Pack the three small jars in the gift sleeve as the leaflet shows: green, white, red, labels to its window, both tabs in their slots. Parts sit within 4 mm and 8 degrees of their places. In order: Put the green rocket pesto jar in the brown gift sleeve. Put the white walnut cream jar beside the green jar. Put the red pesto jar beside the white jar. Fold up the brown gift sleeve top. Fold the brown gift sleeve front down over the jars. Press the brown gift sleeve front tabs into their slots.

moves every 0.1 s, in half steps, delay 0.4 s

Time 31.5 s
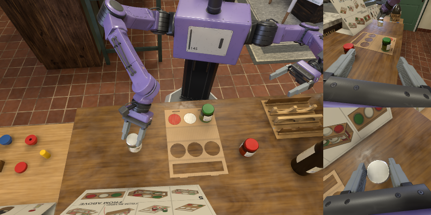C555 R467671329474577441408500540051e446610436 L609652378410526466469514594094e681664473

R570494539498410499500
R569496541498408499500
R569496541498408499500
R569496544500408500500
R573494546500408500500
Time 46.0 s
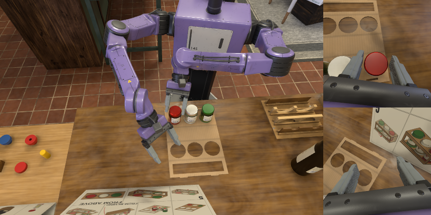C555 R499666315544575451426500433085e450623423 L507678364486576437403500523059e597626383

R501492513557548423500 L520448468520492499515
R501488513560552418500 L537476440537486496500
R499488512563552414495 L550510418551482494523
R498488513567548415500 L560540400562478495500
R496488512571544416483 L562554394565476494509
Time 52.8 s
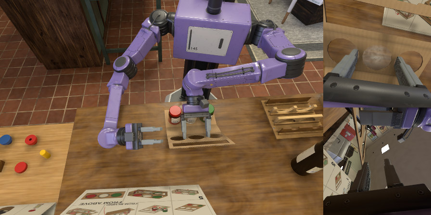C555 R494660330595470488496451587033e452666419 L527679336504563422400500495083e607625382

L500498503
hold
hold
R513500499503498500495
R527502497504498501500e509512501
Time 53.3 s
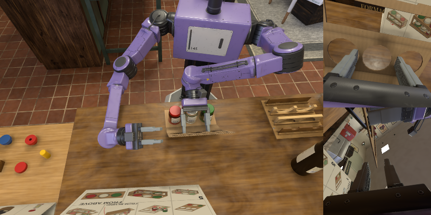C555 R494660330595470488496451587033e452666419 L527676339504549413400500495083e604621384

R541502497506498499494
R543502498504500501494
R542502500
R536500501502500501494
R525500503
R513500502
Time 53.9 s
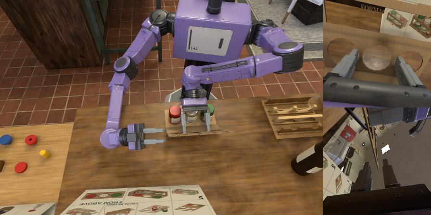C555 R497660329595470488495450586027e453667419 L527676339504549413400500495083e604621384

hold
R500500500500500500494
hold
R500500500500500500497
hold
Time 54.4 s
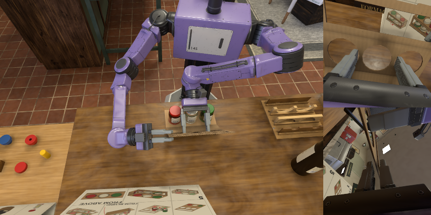C555 R503661330595471488495448586016e453669420 L527676339504549413400500495083e604621384

R502498501500500500497
hold
hold
hold
hold
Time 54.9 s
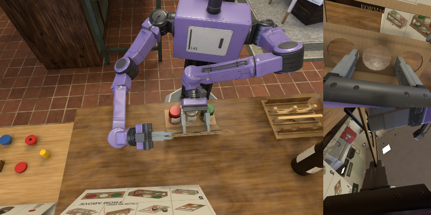C555 R503661330595471487495448586004e453669420 L527676339504549413400500495083e604621384

R502498501500500500504
hold
hold
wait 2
L500500500499500502511
hold
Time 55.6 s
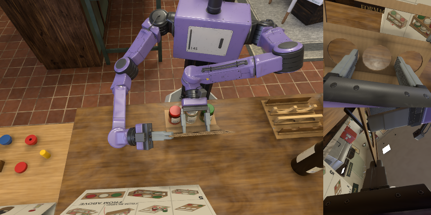C555 R503661330595471487495448586002e453669420 L527676339504549413400500495083e604621384

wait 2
L504494508500502500500
L507488522501506498500
L522484528501518498500
L546484525501534498500
L574488520502554497500
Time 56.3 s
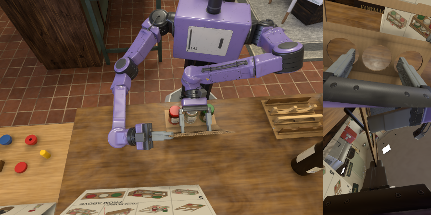C555 R503661330595471487495448586002e453669420 L527676339504549413400499495094e604621384

L598492517504570498500
R503498502496500499500 L611494519505580496500
R503494507490500500500 L618496524507586497500
R501488516481500499500 L618496527506584495500
R501484523471500499500 L613496530505582496500
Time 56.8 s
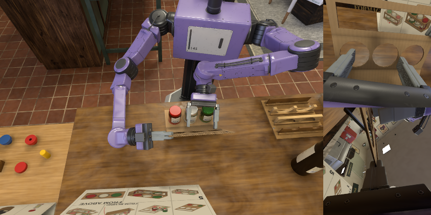C555 R503661330595471487495448586002e453669420 L535673343487550414401501515094e617620384

R500482532460500498500 L604492529504578498500
R498480540448500498500 L595490525504570501500
R498480548439500496500 L582488519503560502500
R498482552432500496500 L564490513502546504500
R497484557429500497500 L545492509500534503500
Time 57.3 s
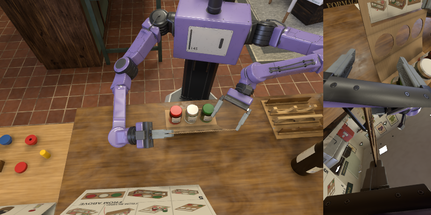C555 R504659332595469490495458590002e452669421 L557673348446555436425502566094e664632401

R497488557429498497500 L525496506502520501500
R497492557429498497500
R497496557427498495500
R497500557427500495500
R497502557427500495500
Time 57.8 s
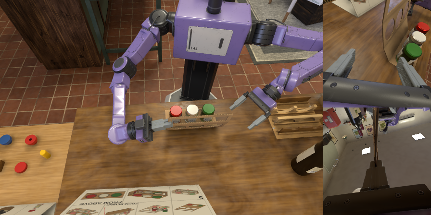C555 R503655341594466504495498600002e450670423 L571671352427555460452501588094e680642422

R497506557427500495500
R498508555427500495500
R498510552426500497500
R498514552426498497500
R497516549426498497500
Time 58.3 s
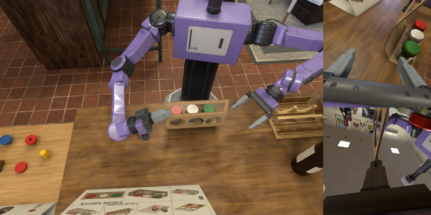C555 R503655352593469520496545589002e448671425 L572671352426556462455500589094e680642423

R497520549426500497500
R497522547427500495500
R498526545427500495500
R498528540427500495500
R498530538426500497500
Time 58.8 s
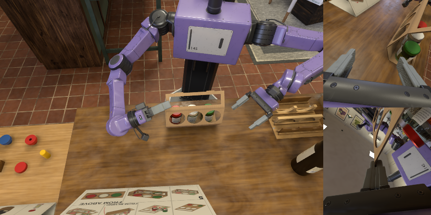C555 R502657362592480533497581558002e445671428 L572671352426556462454500589094e680642423

R499530533426500497500
R498532530428500498500
R499534526429500497500
R498534523429500497500e476492527
R498534520429500497500
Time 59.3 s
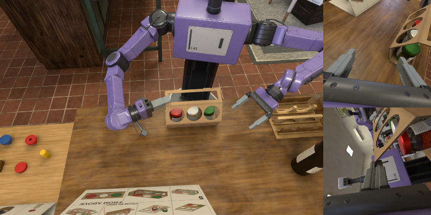C555 R502662371592495539500599513002e441671432 L572671352426556462454500589094e680642423

R499534519429500497500
R500534514427500495500
R499534512426500497500
R500534507426500497500e480494532
R499532504429500497500e477490536
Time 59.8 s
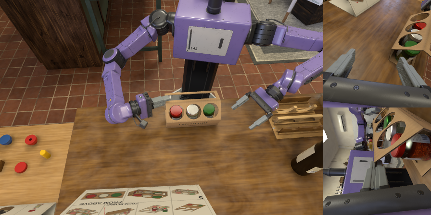C555 R501669376592511537502594466002e436670437 L572671352426556462454500589094e680642423

R499530502429500497500
R497528500429500497500
R498526499429500497500e481492533
R498524496429500497500e481490533
R497522493431500498500
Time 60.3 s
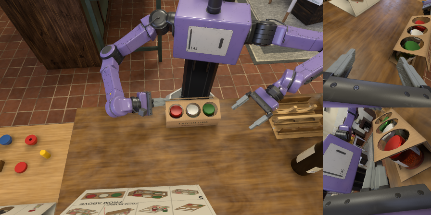C555 R501676378593525527504567426002e432670444 L572671352426556462454500589094e680642423

R499520492436500497500
R499516492445500498500
R499510492457500499500
R499506494470500498500e494494513
R500502497481500499500
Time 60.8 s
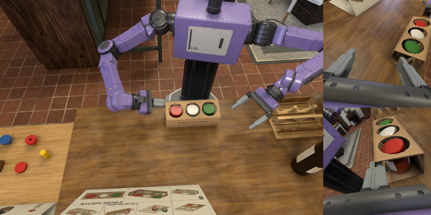C555 R501681377594533513505525403002e429668450 L572671352426556462454500589094e680642423

R498502499
hold
hold
hold
hold
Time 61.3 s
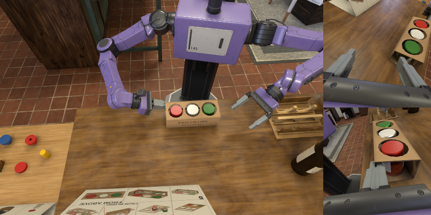C555 R501683376594534505505501400002e427668454 L572671352426556462454500589094e680642423

R499506502
R499512502
R499518502
R497518500
R498516499
R498514499
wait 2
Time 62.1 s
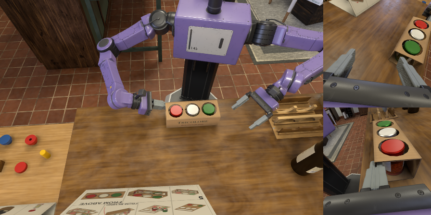C555 R501684376594534505505500400002e427668455 L572671352426556462454500589094e680642423

hold
R497500500
R497496500
hold
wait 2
R500494500
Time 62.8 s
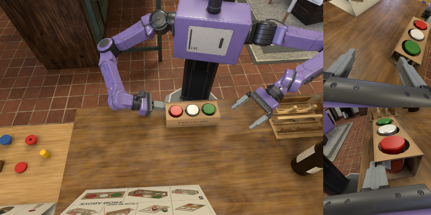C555 R501686376594534505505500400002e427668455 L572671352426556462454500589094e680642423

hold
R500496500
R500500500
hold
hold
